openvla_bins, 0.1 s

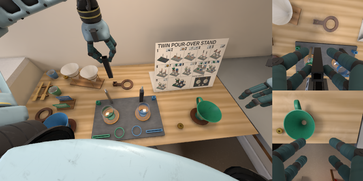R 435 37 350, 0 54 84, 99 -9 6, 40, tips 19 -28 131, 19 28 131, -19 29 131, -19 -28 131. L -130 -142 395, 1 52 86, 99 -15 8, 30, tips 18 23 131, 19 -23 131, -19 -17 132, -19 17 132. Base. Head 12 57. Camera 1335, 0 -54 -84

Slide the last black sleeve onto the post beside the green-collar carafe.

128 128 128 128 128 128 91 128 128 128 128 128 128 128 128 128 128 128 128 125 135 125 128 128 130 69 128 128 128 128 128 128 128 128 128 128 128 128 128 128 128 128 128
